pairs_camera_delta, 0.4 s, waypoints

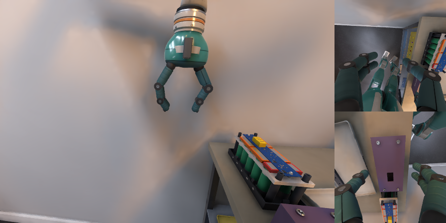R 208 142 70, 1 94 34, -99 -3 10, 97, tips 0 -58 145, 12 57 147, -12 57 147. L 33 -17 275, -5 93 36, 99 8 -7, 55, tips 0 36 146, 12 -35 146, -12 -35 146. Base. Head 33 20. Camera 268, 0 -94 -34

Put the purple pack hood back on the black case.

R: position x=+0 y=+40 z=+18 rotation rx=-0.2 ry=-0.1 rz=+0.1 grip=+1 thumb thumb_x=+0 thumb_y=+0 thumb_z=+0 index index_x=+0 index_y=+0 index_z=+0 middle middle_x=+0 middle_y=+1 middle_z=+0 | L: position x=+0 y=+0 z=+0 grip=+1 thumb thumb_x=+0 thumb_y=+0 thumb_z=+0 index index_x=+0 index_y=+0 index_z=+0 middle middle_x=+0 middle_y=-1 middle_z=+0 | base forward=+0 left=+0 turn_left=+0.0 | head pan=-0.1 tilt=+0.0
